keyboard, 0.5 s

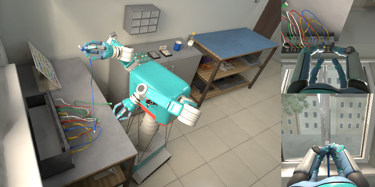R -177 476 807, -85 -28 -45, -50 68 53, 2, tips 0 -1 120, 7 0 123, 0 14 122, -16 0 122. L -5 882 790, -61 72 -33, 78 49 -37, 35, tips 0 24 123, 25 0 123, 0 -24 123, -24 0 123. Base. Camera 1164, 10 66 75, 99 -14 0

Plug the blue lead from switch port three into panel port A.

R> x2 L> a46 f2 w24 j1
